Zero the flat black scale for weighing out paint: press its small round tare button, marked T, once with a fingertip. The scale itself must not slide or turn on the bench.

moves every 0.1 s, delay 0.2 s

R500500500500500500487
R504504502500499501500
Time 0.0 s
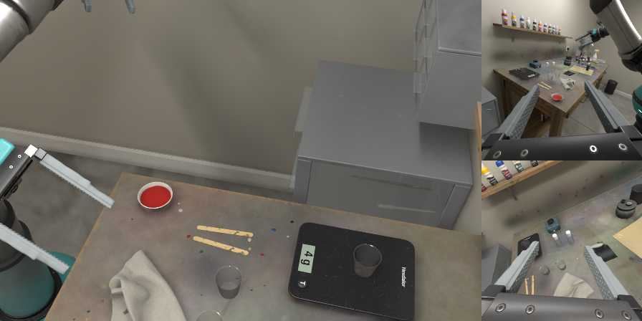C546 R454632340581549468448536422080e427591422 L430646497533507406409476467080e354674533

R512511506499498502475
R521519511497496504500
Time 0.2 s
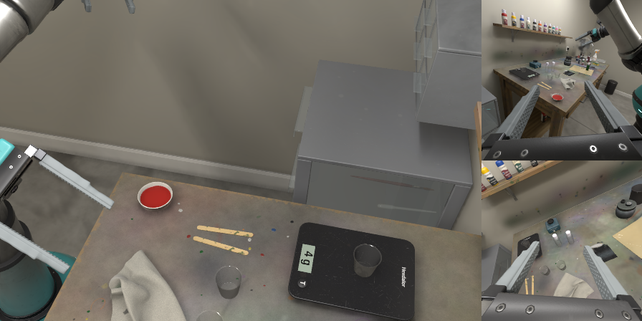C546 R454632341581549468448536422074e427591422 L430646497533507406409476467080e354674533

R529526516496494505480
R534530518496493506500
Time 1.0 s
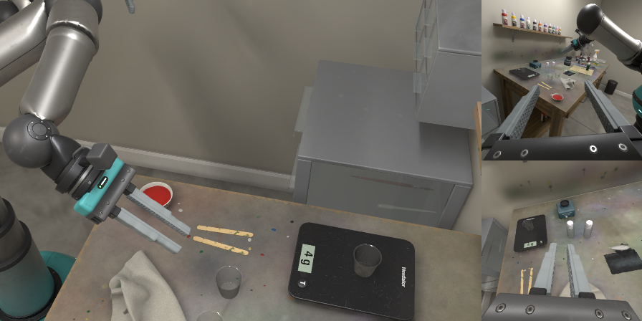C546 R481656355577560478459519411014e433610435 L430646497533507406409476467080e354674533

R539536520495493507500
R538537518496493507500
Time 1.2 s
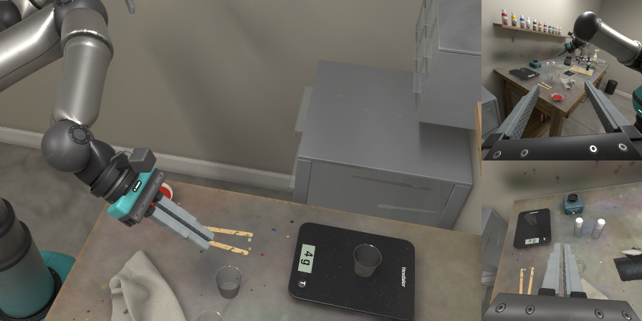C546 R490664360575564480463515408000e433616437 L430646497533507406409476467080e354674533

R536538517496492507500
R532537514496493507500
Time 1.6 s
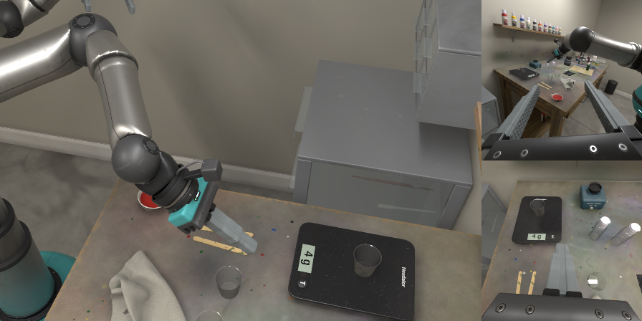C546 R506681368569571484473505404000e435627438 L430646497533507406409476467080e354674533

R514520504498496503500
R508511502
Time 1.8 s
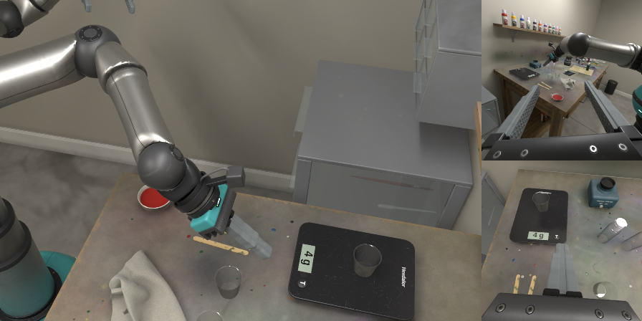C546 R511688371567573485477502403000e437632436 L430646497533507406409476467080e354674533

R503505501
hold
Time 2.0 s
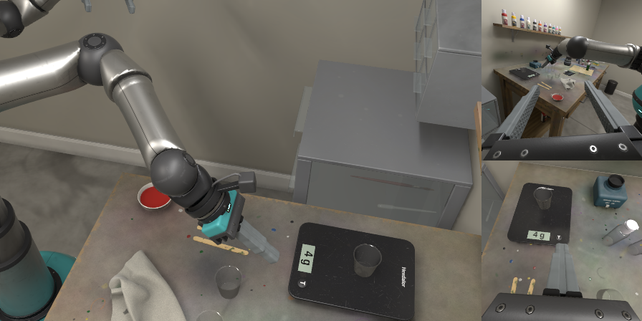C546 R514692371565574486479500402000e438635435 L430646497533507406409476467080e354674533

hold
R507502499
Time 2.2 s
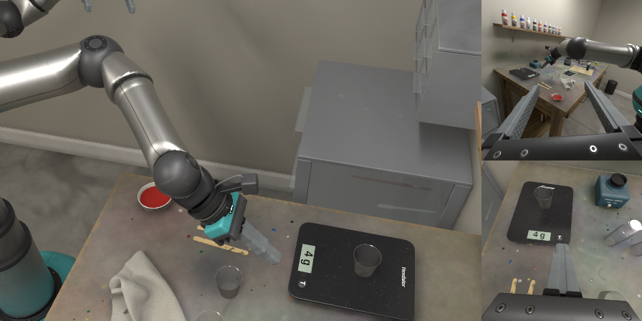C546 R514693371565574486479500402000e438635434 L430646497533507406409476467080e354674533

R515505498
R521510497
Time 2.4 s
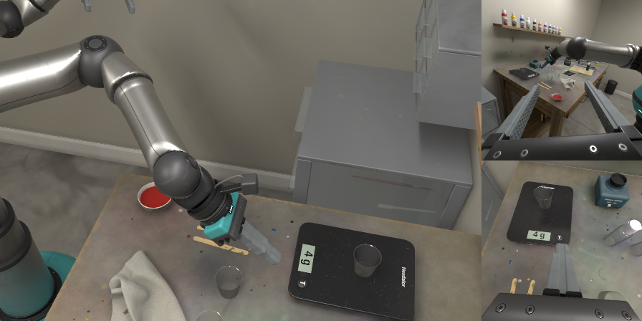C546 R514693371566574486479500402000e438635434 L430646497533507406409476467080e354674533

R524514496
R522518497
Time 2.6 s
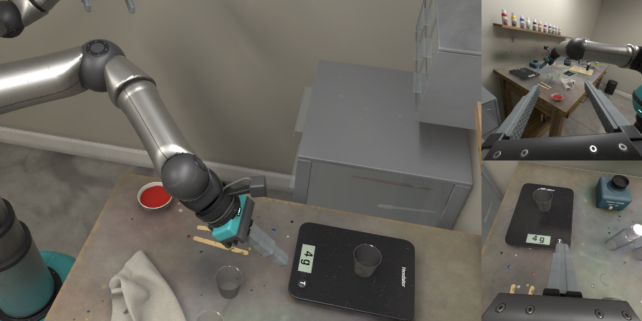C546 R518694371565574486479500402000e439636432 L430646497533507406409476467080e354674533

R517520498
R510519499
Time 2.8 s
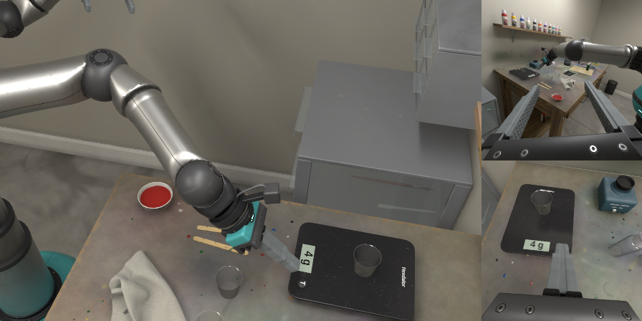C546 R523698370565574486479500402000e440638429 L430646497533507406409476467080e354674533

R505517499
R503514500
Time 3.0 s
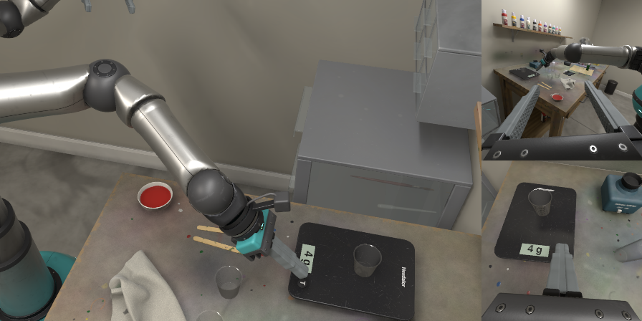C546 R527703370565575486479501402000e442641425 L430646497533507406409476467080e354674533

R501512500499499500500
R500509500
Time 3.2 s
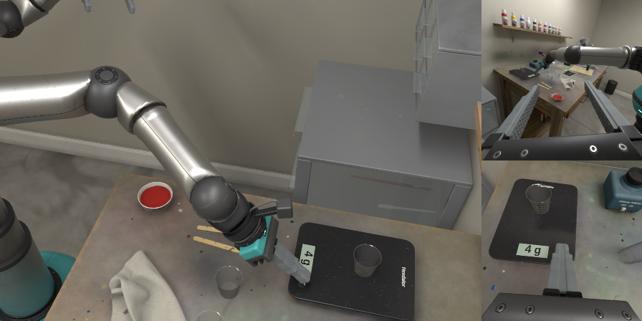C546 R527706370565574486479501402000e442644424 L430646497533507406409476467080e354674533

R500507500
hold
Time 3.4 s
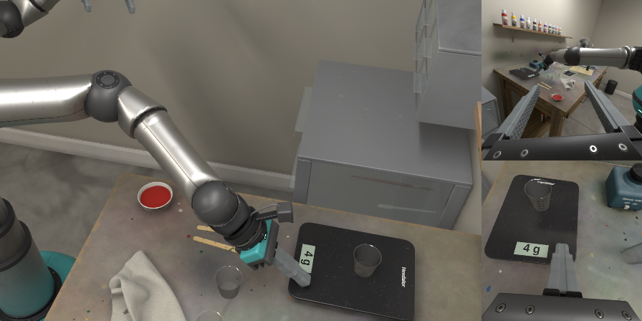C546 R527708370565574486479500402000e442646423 L430646497533507406409476467080e354674533

hold
hold
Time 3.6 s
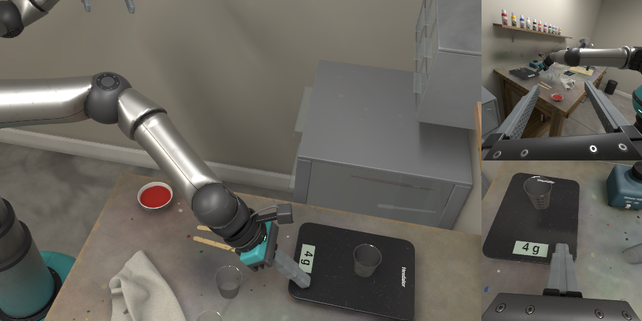C546 R527709370566574486480500402000e442646423 L430646497533507406409476467080e354674533

R499494500
R496484501500500500536
R488472503
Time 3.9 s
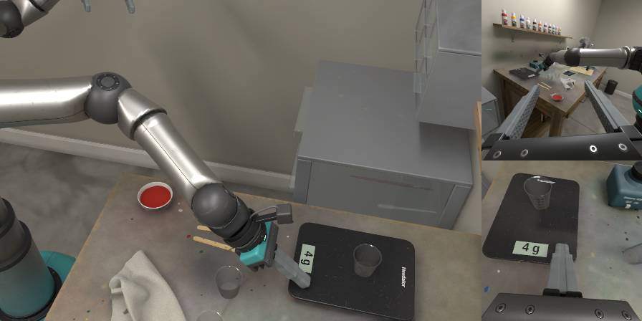C546 R527709370566574486479500402000e442647423 L430646497533507406409476467080e354674533

R480465505500501500540
R471464507501501501540
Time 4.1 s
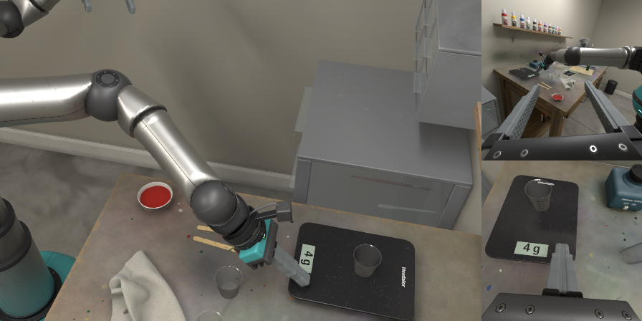C546 R527706370566574486480500402003e442645424 L430646497533507406409476467080e354674533

R463469508501500501540
R461475508500500500540
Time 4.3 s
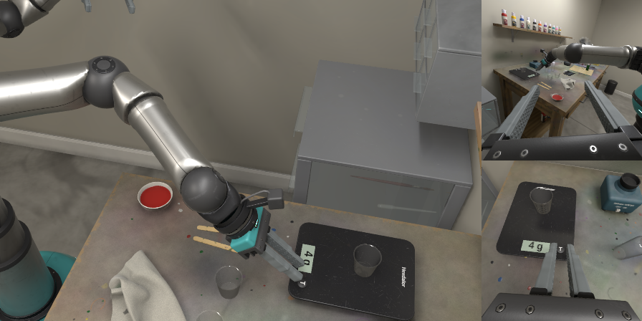C546 R523699371566574486479500402021e440640429 L430646497533507406409476467080e354674533

R464480508500500500540
R471486506500500501532
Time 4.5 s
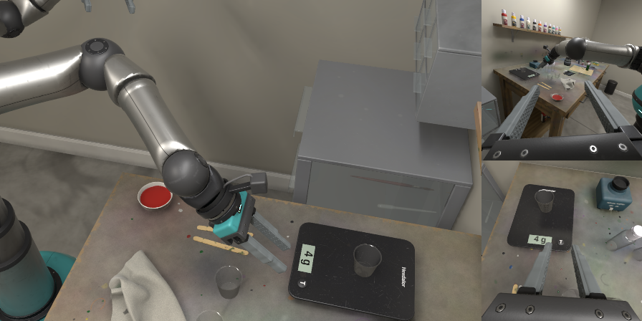C546 R515692372565574486479500402039e438635435 L430646497533507406409476467080e354674533

R479492504
R489497502
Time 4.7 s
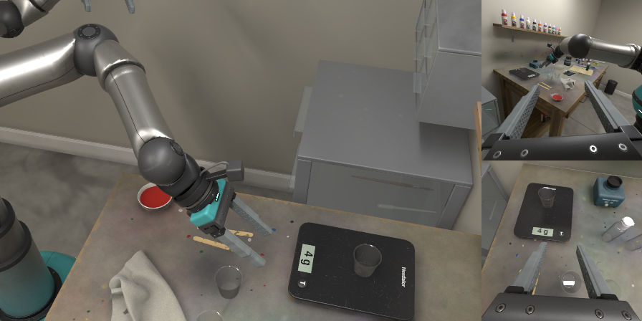C546 R507687374566574486479500402057e435632440 L430646497533507406409476467080e354674533

R497499501
hold
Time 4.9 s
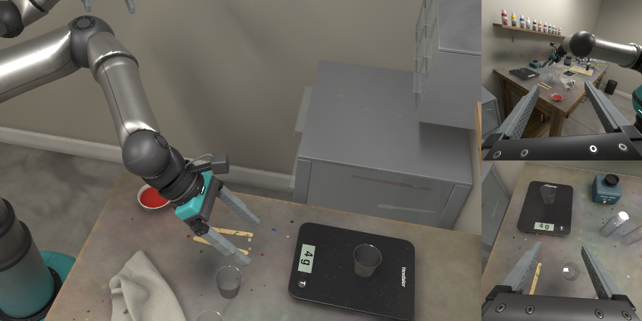C546 R503685375566574486479500402075e433630442 L430646497533507406409476467080e354674533

hold
hold
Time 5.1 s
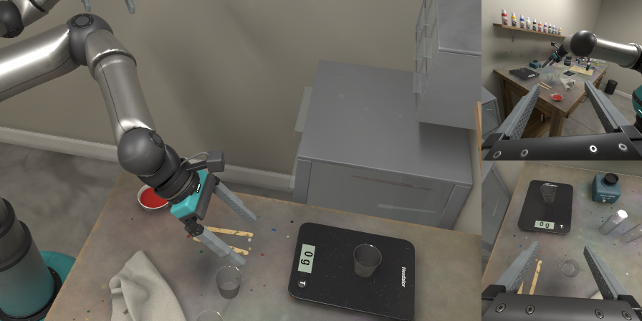C546 R502685375565574486479500402080e433630443 L430646497533507406409476467080e354674533

hold
hold
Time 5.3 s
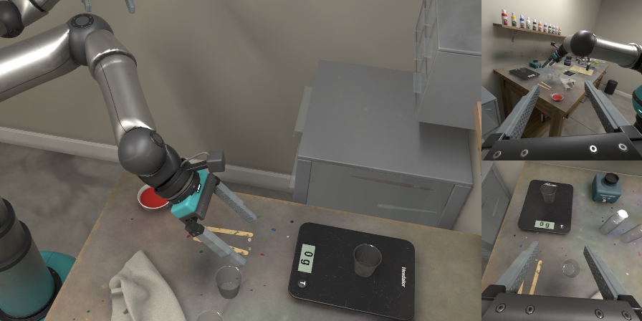C546 R502685375565574486479500402080e433630443 L430646497533507406409476467080e354674533

hold
hold
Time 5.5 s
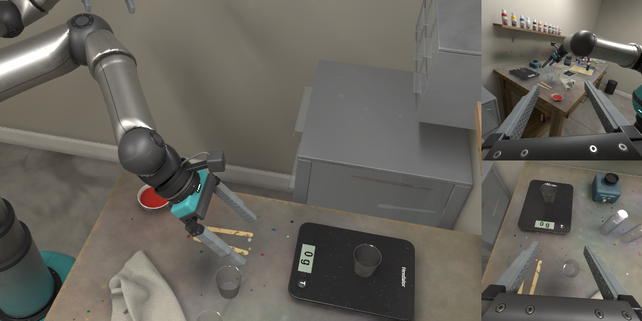C546 R502685375565574486479500402080e433630443 L430646497533507406409476467080e354674533

hold
hold
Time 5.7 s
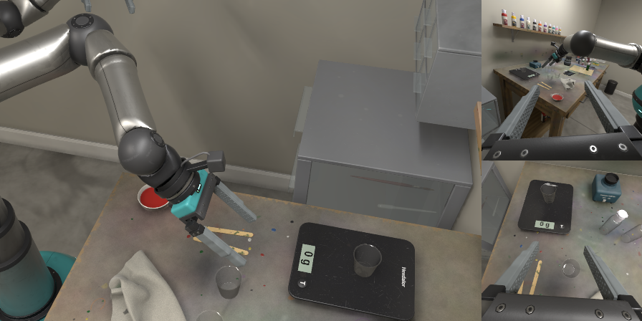C546 R502685375565574486479500402080e433630443 L430646497533507406409476467080e354674533

done
